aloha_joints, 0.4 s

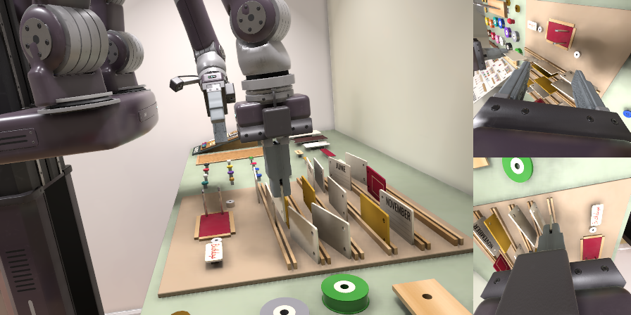R joints 28 17 38 102 0 22 62, 358 -345 124, 1 0 -100, -100 1 -1, 2. L joints -17 -3 62 107 91 43 -71, 290 -41 170, -2 -71 -70, 2 70 -71, 70. Torso joints 748. Base. Camera 275 -832 292, 5 97 -23, 99 -9 -12
[-0.294, -0.052, 1.076, 1.875, 1.593, 0.756, -1.234, 0.74, 0.484, 0.298, 0.664, 1.785, 0.007, 0.384, 1.090, 0.03, 0.748, 0.000, 0.000, 0.000]

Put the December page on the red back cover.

[-0.294, -0.052, 1.076, 1.875, 1.593, 0.756, -1.234, 0.74, 0.472, 0.229, 0.683, 1.827, 0.257, 0.429, 0.679, 0.00, 0.747, 0.000, 0.000, 0.000]
